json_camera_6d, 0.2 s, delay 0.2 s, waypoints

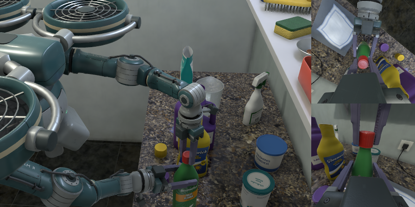R 103 230 1082, 88 -2 47, 41 53 -74, 60. L 98 165 1033, 0 82 58, -59 -46 66, 31. Camera 1007, 0 -81 -58
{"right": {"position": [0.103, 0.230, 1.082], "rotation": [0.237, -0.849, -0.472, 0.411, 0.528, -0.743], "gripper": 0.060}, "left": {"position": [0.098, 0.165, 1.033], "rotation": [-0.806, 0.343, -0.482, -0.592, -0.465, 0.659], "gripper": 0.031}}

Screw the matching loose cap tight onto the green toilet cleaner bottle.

{"right": {"position": [0.102, 0.229, 1.081], "rotation": [0.226, -0.852, -0.473, 0.433, 0.523, -0.734], "gripper": 0.051}, "left": {"position": [0.097, 0.165, 1.032], "rotation": [-0.827, 0.328, -0.457, -0.563, -0.481, 0.672], "gripper": 0.000}}
